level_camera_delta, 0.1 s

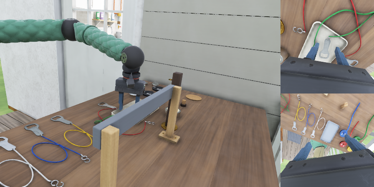R -272 -4 282, 0 100 0, 13 0 -99, 110. L -20 312 688, 0 100 0, -98 0 20, 53. Camera 348, 3 33 94, 100 -9 0

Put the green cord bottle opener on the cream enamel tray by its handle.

R500500500500500500500 L494461504500500500540
